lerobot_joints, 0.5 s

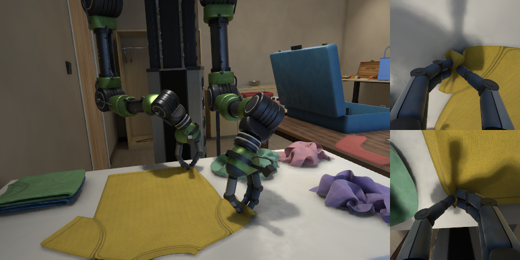R joints -59 -10 106 33 -72 123, 217 118 818, 0 0 -100, 39 -92 0, 0, tips 0 -8 146, 12 10 147, -12 9 147. L joints 21 -2 98 37 -80 112, 473 305 818, 0 0 -100, 70 -71 0, 7, tips 0 11 145, 12 -12 146, -12 -14 146. Torso joints 678. Base. Camera 1033 303 1149, -95 -19 -24, -18 98 -4
{"right_j1.pos": -59.0, "right_j2.pos": -9.7, "right_j3.pos": 105.6, "right_j4.pos": 32.9, "right_j5.pos": -72.5, "right_j6.pos": 122.7, "right_grip.pos": 0, "right_thumb_x.pos": 0.0, "right_thumb_y.pos": -7.7, "right_thumb_z.pos": 146.0, "right_index_x.pos": 11.5, "right_index_y.pos": 9.6, "right_index_z.pos": 146.7, "right_middle_x.pos": -11.5, "right_middle_y.pos": 9.3, "right_middle_z.pos": 146.6, "left_j1.pos": 21.3, "left_j2.pos": -2.1, "left_j3.pos": 98.0, "left_j4.pos": 36.6, "left_j5.pos": -79.9, "left_j6.pos": 111.8, "left_grip.pos": 6, "left_thumb_x.pos": 0.0, "left_thumb_y.pos": 11.3, "left_thumb_z.pos": 145.1, "left_index_x.pos": 11.5, "left_index_y.pos": -12.1, "left_index_z.pos": 146.3, "left_middle_x.pos": -11.5, "left_middle_y.pos": -14.3, "left_middle_z.pos": 146.1, "t1.pos": 678.0, "forward.pos": 0.0, "left.pos": 0.0, "turn_left.pos": 0.0}

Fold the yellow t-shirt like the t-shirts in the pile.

{"right_j1.pos": -58.9, "right_j2.pos": -9.7, "right_j3.pos": 105.2, "right_j4.pos": 32.9, "right_j5.pos": -72.4, "right_j6.pos": 122.6, "right_grip.pos": 0, "right_thumb_x.pos": 0.0, "right_thumb_y.pos": -1.1, "right_thumb_z.pos": 143.7, "right_index_x.pos": 11.5, "right_index_y.pos": 1.7, "right_index_z.pos": 145.6, "right_middle_x.pos": -11.5, "right_middle_y.pos": 1.0, "right_middle_z.pos": 146.3, "left_j1.pos": 21.3, "left_j2.pos": -2.1, "left_j3.pos": 97.7, "left_j4.pos": 36.8, "left_j5.pos": -79.7, "left_j6.pos": 111.6, "left_grip.pos": 0, "left_thumb_x.pos": 0.0, "left_thumb_y.pos": 3.9, "left_thumb_z.pos": 145.3, "left_index_x.pos": 11.5, "left_index_y.pos": -4.5, "left_index_z.pos": 146.4, "left_middle_x.pos": -11.5, "left_middle_y.pos": -6.6, "left_middle_z.pos": 146.0, "t1.pos": 677.5, "forward.pos": -0.1, "left.pos": 0.1, "turn_left.pos": 0.0}
